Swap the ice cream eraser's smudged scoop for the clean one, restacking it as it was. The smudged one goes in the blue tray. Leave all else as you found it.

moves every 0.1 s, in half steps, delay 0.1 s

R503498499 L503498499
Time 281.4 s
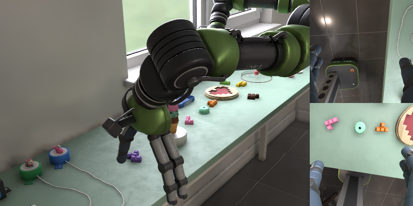C523 R555593569498600499542501591126t500425646i512574647m488574647e643531550 L497586383495600500434496575126t500575645i512426647m488426647e582536420

hold
L503496499
Re497508501 Le498510499
Re499516502 Le498516499
R504496502e500524500 L504496502e496524498
Re499528502 Le496526498
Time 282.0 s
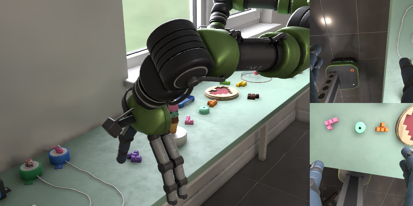C523 R555593569498600499542501591126t500425646i512574647m488574647e643532550 L497586383495600500434496575126t500575645i512426647m488426647e581537420

Re497532501 Le495532497
Re497538501 Le495536497
Re497542501 Le493540496
Re495544502 Le491542495
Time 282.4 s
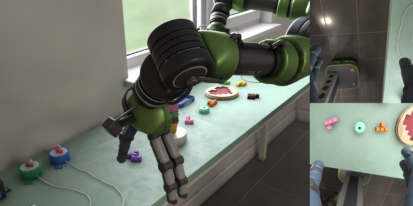C523 R555593569498600499542501591126t500425646i512574647m488574647e643538550 L497586383495600500434496575126t500575645i512426647m488426647e581542420

Re495548502 Le490544493
Re494550503 Le490546493
Re492550503 Le489548492
Re491550504 Le487548491
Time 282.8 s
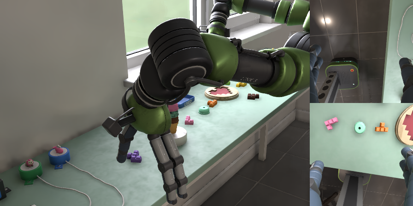C523 R555593569498600499542501591126t500425646i512574647m488574647e642545550 L497586383495600500434496575126t500575645i512426647m488426647e580549419

Re489550503 Le487548491
Re488550505 Le485548490
Re488550505 Le485546490
Re487548504 Le483546489
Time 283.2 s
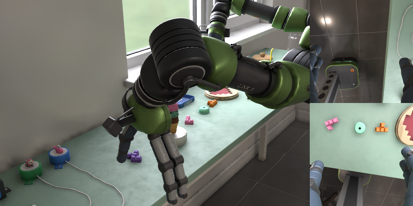C523 R555593569498600499542501591126t500425646i512574647m488574647e641554551 L497586383495600500434496575126t500575645i512426647m488426647e578557418

Re486546506 Le483544489
Re486546506 Le483544489
Re486544506 Le481542488
R503500499e484544505 Le481542488
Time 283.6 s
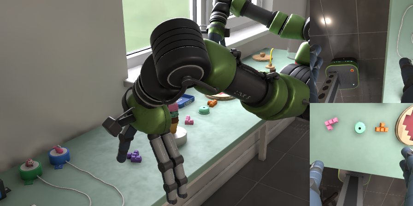C523 R555593569498600499542501591126t500425646i512574647m488574647e640561552 L497586383495600500434496575126t500575645i512426647m488426647e576564416

Re486540506 Le483538489
Re486534506 L503498499e485532490
Re488526505 Le487526491
Re489522503 Le490522493
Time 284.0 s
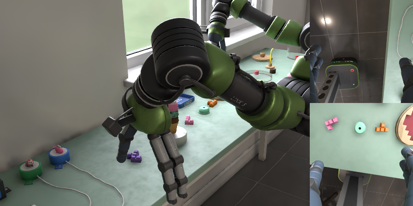C523 R555593569498600499542501591126t500425646i512574647m488574647e637568552 L497586383495600500434496575126t500575645i512426647m488426647e573571414

hold
Re494514503 Le493514496
hold
hold
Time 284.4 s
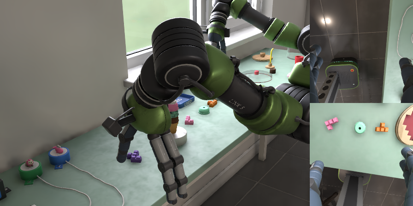C523 R555593569498600499542501591126t500425646i512574647m488574647e636571553 L497586383495600500434496575126t500575645i512426647m488426647e572574413

hold
hold
R501504494501498503500t500501500i500499500m500499500 L504500513t500498500i500502500m500502500
R498508486503496508500t500510500i500490500m500490500 L506500532500502500500t500490500i500510500m500510500
R492518469506492514500t500512500i500488500m500488500 L509500565500506500500t500488500i500512500m500512500
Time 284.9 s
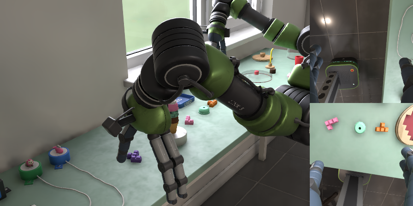C523 R555593569498600499542501591126t500425646i512573647m488573647e636572553 L497586383495600500434496575126t500575646i512426647m488426647e572575413

R487526452511488522500t500511500i500489500m500489500 L512500594498508499500t500489500i500511500m500511500
R481534436514484530500t500510499i500490499m500490499 L514498620498510499500t500489500i500511500m500511500
R479538428515482535500t500511500i500489500m500489500 L515500636499512497500t500489500i500511500m500511500
R477542423515480537500t500511500i500489500m500489500 L517500644499512497500t500489500i500511500m500511500
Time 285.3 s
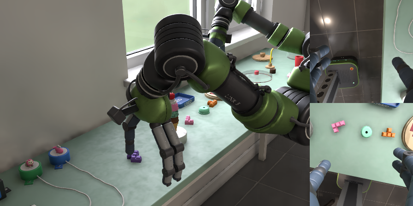C523 R552597562488599504537501593103t500439646i512560647m488560647e640576548 L498586396495600500437497577103t500561646i512440647m488440647e574578420

R475542422516480538500t500512500i500488500m500488500 L517500649499514497500t500489500i500511500m500511500
R474544421516480538500t500511500i500489500m500489500 L517498649501512498500t500489500i500511500m500511500
R474544421516480538500t500511500i500489500m500489500 L517498649501512498500t500489500i500511500m500511500
R475544419516480538500t500511500i500488500m500488500 L517498649501512498500t500489500i500511500m500511500
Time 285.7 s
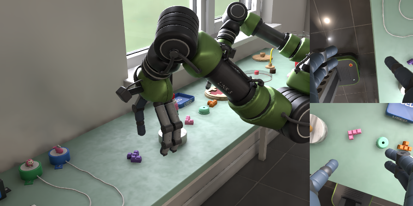C523 R547603550468594510526499596075t500453646i512546647m488546647e648582540 L500586419497600499442499582077t500547646i512454647m488454647e577582430

R476544420516480538500t500512500i500488500m500488500 L517500649499514497500t500488500i500512500m500512500
R476544420516480538500t500512500i500488500m500488500 L516500651499514497500t500488500i500512500m500512500
R475544422516480538500t500507499i500495499m500495499 L516498651499512497500t500488500i500512500m500512500
R475544422516480538500t500503500i500497500m500497500 L516498651501512498500t500496499i500503499m500503499
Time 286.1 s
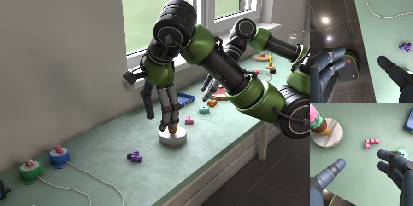C523 R542610537448584514516494598049t500466646i512532647m488532647e656587534 L502586443498600498448500586050t500534646i512467647m488467647e579585440

R475544424516480538500t500507498i500494499m500494499 L517498649501512498500t500487496i500510497m500510497
R475542426515480535500t500515496i500488498m500488498 L517500649501514498500t500497499i500502499m500502499
R479538433515482532500t500504500i500497500m500497500 L517500649501514498500t500488497i500509498m500509498
R484530449511486526500t500496502i500503501m500503501 L517500649501512498500t500502502i500500502m500500502
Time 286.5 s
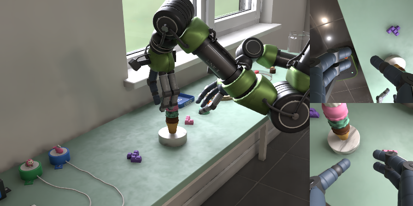C523 R537617525431571514507487599033t500475644i512525646m488525646e663589530 L504586467499600498454501589029t500522644i512476645m488476645e579585448

R490522463506490519500 L517498649500512500500t500495499i500504500m500504500
R495510479503494511500 L517498649500512500500t500505502i500498501m500498501
Rt500498500 L515498648499512497500
L515498643499512497500
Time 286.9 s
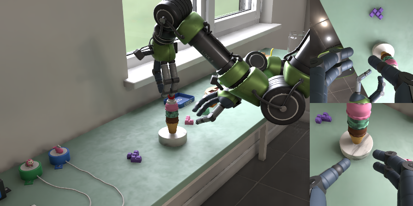C523 R534621518422561513503483598038t500472646i512528647m488528647e665590529 L506586491500600498461502592024t500520644i512479646m488479646e578584457

L515498632501512498500
L513498604
L511498574500506500500
L507498542
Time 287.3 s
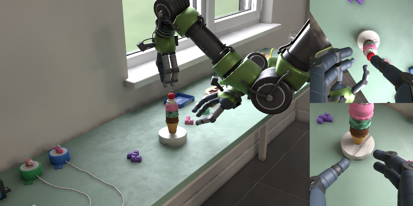C523 R534622518422561513502482598039t500471646i512528647m488528647e665590529 L508586512501600497466503594030t500524645i512477646m488477646e576581466

hold
hold
hold
hold
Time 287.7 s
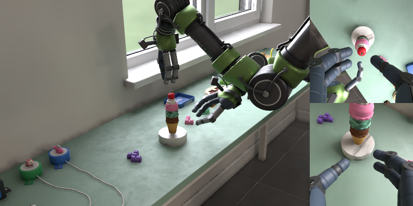C523 R534621517422561513502482598039t500471646i512528647m488528647e665590529 L509586517501600497468504595030t500524645i512477646m488477646e576580469

hold
hold
R504498500 L504496500
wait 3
R495500502 L506506501
R482502500 L510514503
R462506500 L513528505
R445512501 L517538507
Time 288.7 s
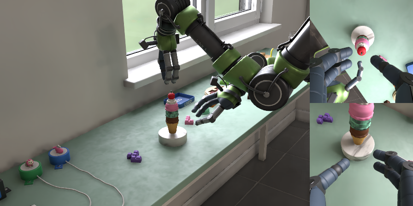C523 R533622518422561513502482598039t500471646i512528647m488528647e664589529 L509587518501600497468503595030t500524645i512477646m488477646e576581469

R436520501 L515546506
R436528501 L513548505
R448534500 L510542503
R463538501 L508534502
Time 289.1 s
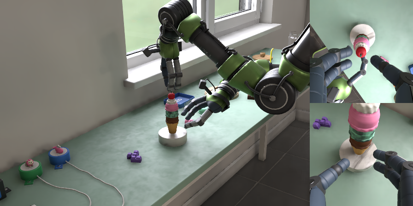C523 R524625518422561513502482598039t500471646i512528647m488528647e655586529 L511594519501600497468503595030t500524645i512477646m488477646e580583467

R479534501 L506520501
R491526500
R500516500
hold
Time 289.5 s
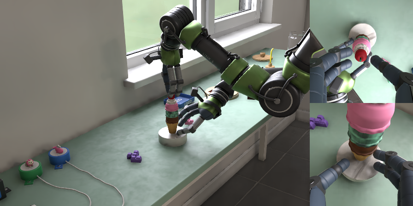C523 R519630518422561513502482598039t500471646i512528647m488528647e649584529 L512598519501600497468503595030t500524645i512477646m488477646e583584466

Rt500499500 L502498501
hold
Rt500498500
hold
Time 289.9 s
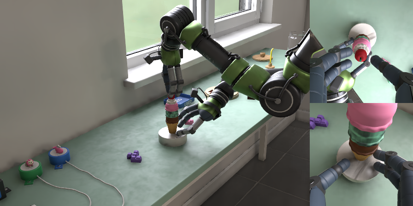C523 R518631518421560512502483598039t500472645i512528647m488528647e649583529 L512599519501600497468503595030t500524645i512477646m488477646e583584466

hold
Rt500498501 L502504501
Rt500497501 L502508501
L502512501
L502512501
L502510501502502501500
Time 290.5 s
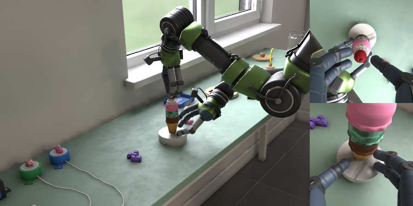C523 R518631518421560512502483598039t500472645i512528647m488528647e649584529 L512600519501600497468503595030t500524645i512477646m488477646e583584466

hold
Rt500497501
L501500498500500500500t500496500i500503501m500503501
Lt500495500i500504501m500504501
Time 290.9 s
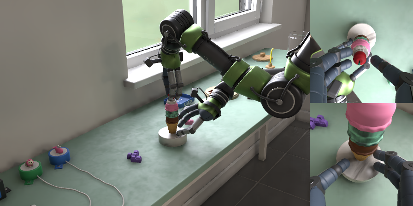C523 R518631518421560512502483599039t500472645i512528647m488528647e649584529 L512601519501600498468503595030t500524645i512477646m488477646e583585466

Lt500495500
Rt500496501 Lt500495500i500506500m500506500
Lt500495500i500506500m500506500
Lt500495500i500506500m500506500
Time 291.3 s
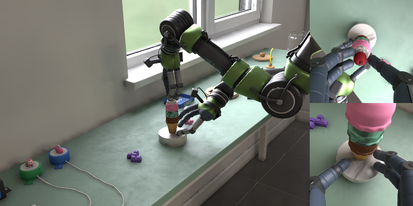C523 R518631518421560512502483599039t500471645i512528647m488528647e649584529 L512601519501600497468503595021t500519645i512481647m488481647e583585466

Lt500495500i500506500m500506500
Lt500499499i500502499m500502499
Lt500489495i500509496m500509496
L502498501t500479489i500517492m500516492
Lt500473485i500522490m500521490
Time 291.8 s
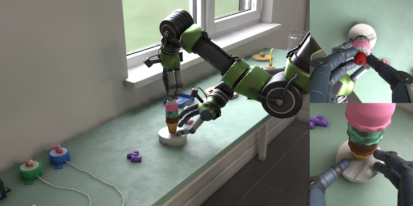C523 R518631518421560512502483598039t500471645i512528647m488528647e649584529 L512601519501600497468503595013t500516645i512485647m488486647e583585466

Lt500475486
hold
Rt500496501 Lt500476488
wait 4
L503494499
hold
hold
L503488499
L502482501
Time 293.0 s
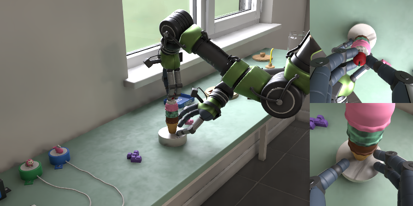C523 R518631518421560512502483599040t500471646i512528647m488528647e649584529 L512601519501600497468503595010t500514644i512486646m488487646e583585466

L502472501
L503468499
R507500499500500496500 L497454489499500502500
R512490499498502490500t500492501i500504500m500504500 L491444479500502504500
